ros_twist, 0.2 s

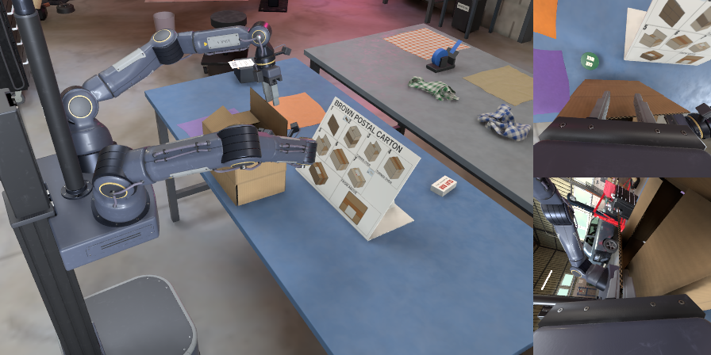R 482 -112 221, -41 88 -23, 47 -2 -88, 3. L 646 -6 276, 8 -22 -97, -4 -98 21, 43. Base. Camera -128 -1262 1083, 41 68 -61, 86 -51 1

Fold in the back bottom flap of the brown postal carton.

right_twist: {linear: {x: 0.000, y: 0.000, z: 0.000}, angular: {x: 0.00, y: 0.00, z: 0.00}}
right_gripper: {position: 0.000}
left_twist: {linear: {x: -0.003, y: -0.001, z: -0.009}, angular: {x: 0.01, y: -0.01, z: 0.00}}
left_gripper: {position: 0.036}
cmd_vel: {linear: {x: 0.000, y: 0.000}, angular: {z: 0.00}}
